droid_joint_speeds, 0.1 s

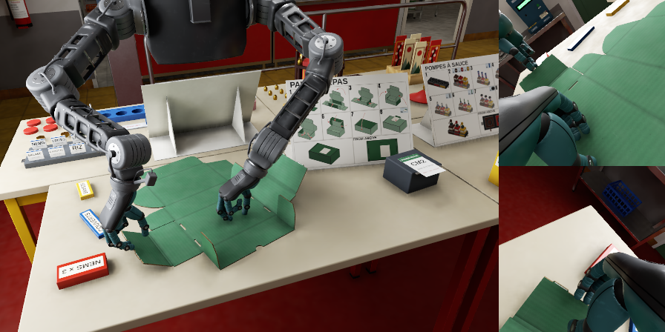R joints 59 41 -72 76 52 -87 107, 606 -301 868, -10 33 -94, 29 -89 -34, 28, tips 15 25 124, 24 67 124, 6 69 125, -10 41 66. L joints 73 17 -107 70 -70 36 131, 531 -36 817, 1 3 -100, -5 100 3, 30, tips 15 -21 125, 24 -66 124, 6 -66 124, -10 -40 64. Torso joints 398. Base. Camera 1353 -245 1474, -82 25 -51, 31 95 -3

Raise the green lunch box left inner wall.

[0.01, 0.04, 0.08, 0.15, 0.08, -0.07, 0.04, 0.79, 0.000, 0.000, 0.000, 0.000, 0.000, 0.000, 0.000, -0.010, -0.004, 0.000, 0.000, 0.000, 0.00, -0.01, 0.00, -0.01, 0.00, 0.00, 0.00, 0.84, -0.001, 0.015, 0.005, 0.008, -0.013, 0.007, 0.010, -0.011, 0.002, 0.000, 0.000, -0.013, 0.000, 0.000, 0.000, 0.00]
